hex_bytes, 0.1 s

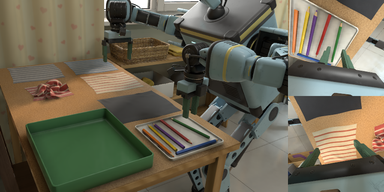R -102 362 1254, 0 100 -1, -85 -1 -53, 110. L 181 439 887, 1 100 0, 73 -1 68, 35. Base. Camera 506, 2 40 92, 100 -5 0

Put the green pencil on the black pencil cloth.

8008008008008008000008007FF853800800800B48800800800
